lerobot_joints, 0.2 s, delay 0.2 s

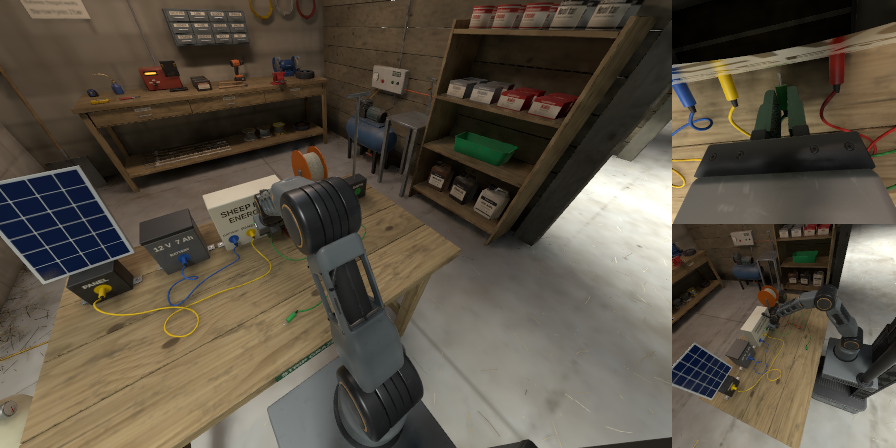R joints 0 28 96 1 30 -1, 618 -2 57, 42 0 -91, 0 -100 0, 12. Torso joints 386. Base. Camera 10 120 601, 63 -41 -66, -55 -84 0
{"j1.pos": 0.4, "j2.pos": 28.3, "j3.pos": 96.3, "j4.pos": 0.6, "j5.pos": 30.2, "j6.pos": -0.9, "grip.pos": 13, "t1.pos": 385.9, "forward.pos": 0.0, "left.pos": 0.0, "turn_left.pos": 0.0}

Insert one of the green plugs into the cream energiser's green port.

{"j1.pos": 0.3, "j2.pos": 31.0, "j3.pos": 92.1, "j4.pos": 0.4, "j5.pos": 31.7, "j6.pos": -0.7, "grip.pos": 0, "t1.pos": 385.9, "forward.pos": -0.1, "left.pos": 0.0, "turn_left.pos": 0.0}
